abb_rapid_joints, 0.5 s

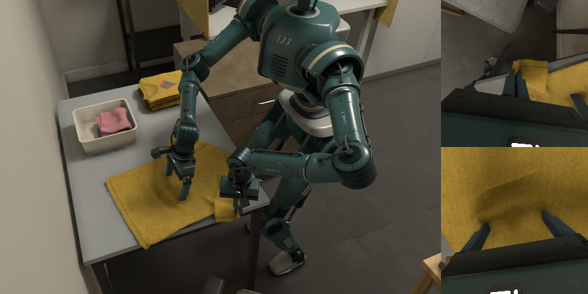R joints 65 -9 -86 60 51 -79 66, 501 109 17, 25 1 -97, 9 -100 1, 110. L joints 80 68 -107 119 74 -69 115, 358 292 36, 0 -1 -100, 87 -49 0, 3. Torso joints 391. Base. Camera 694 967 988, -28 -68 -68, -92 38 0
T_ROB_R: MoveAbsJ [64.9,-8.6,-86.2,59.7,51.5,-78.6,65.7], vmax, fine, tool0;
T_ROB_R: g_MoveTo 110.0;
T_ROB_L: MoveAbsJ [80.1,67.8,-107.4,118.5,73.6,-68.6,114.8], vmax, fine, tool0;
T_ROB_L: g_MoveTo 3.1;
Set_torso [390.8];
Set_base [0.0,0.0,0.0];

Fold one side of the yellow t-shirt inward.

T_ROB_R: MoveAbsJ [63.8,-4.7,-86.8,66.9,50.0,-81.6,70.8], vmax, fine, tool0;
T_ROB_L: MoveAbsJ [80.1,65.5,-106.9,119.7,73.2,-69.7,115.8], vmax, fine, tool0;
T_ROB_L: g_MoveTo 2.9;
Set_base [0.1,-0.1,0.0];
